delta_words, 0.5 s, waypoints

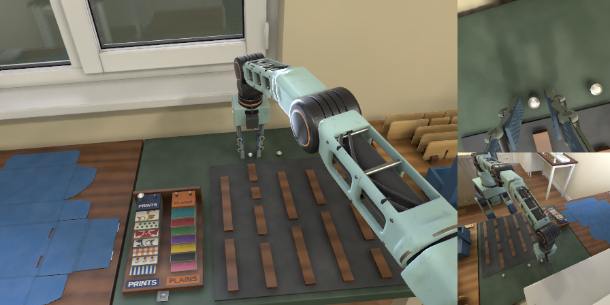R 27 675 861, -1 99 11, 100 1 7, 34. Camera 703, -3 62 78, 100 5 0

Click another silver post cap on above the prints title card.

R down 2 tipaway 0 close 26
